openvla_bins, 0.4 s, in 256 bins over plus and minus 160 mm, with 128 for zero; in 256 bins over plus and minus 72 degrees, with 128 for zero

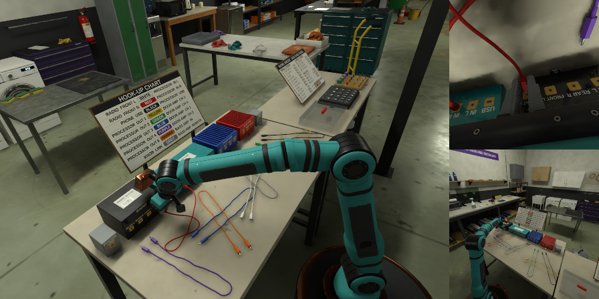R -234 230 1039, -26 65 71, -57 50 -66, 12. Base. Camera 815, -5 -82 -57

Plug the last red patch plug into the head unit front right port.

120 124 133 128 127 128 0 128 128 128
